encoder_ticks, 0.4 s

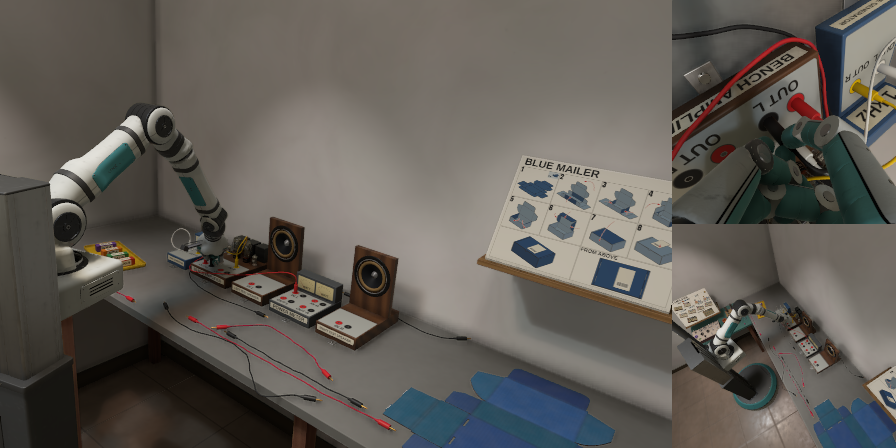R joints 9 49 97 80 25 -81, 727 -3 74, 50 33 -80, 86 -12 49, 22, tips 0 24 110, 9 -2 143, -16 -18 81, -5 8 143, -16 -5 147. Torso joints 704. Base. Camera -771 -934 787, 91 29 -30, 33 -94 9
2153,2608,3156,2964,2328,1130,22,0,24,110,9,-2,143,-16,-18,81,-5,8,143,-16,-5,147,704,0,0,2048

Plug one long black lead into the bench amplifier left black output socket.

2154,2629,3151,2986,2325,1103,8,0,28,100,-3,2,135,-12,-17,93,2,-1,136,-15,-5,147,703,0,0,2048
